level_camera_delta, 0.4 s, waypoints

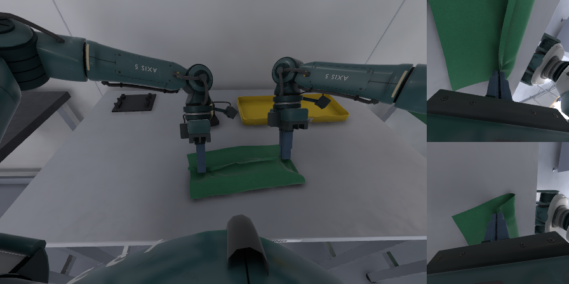R 194 351 302, 5 84 -55, 9 -55 -83, 2. L -29 352 260, 5 83 -56, 8 -56 -83, 2. Base. Head 8 45. Camera 389, 0 71 70, 100 0 0

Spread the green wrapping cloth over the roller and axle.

R500511498497500500498 L501509498497500500498 B500500500
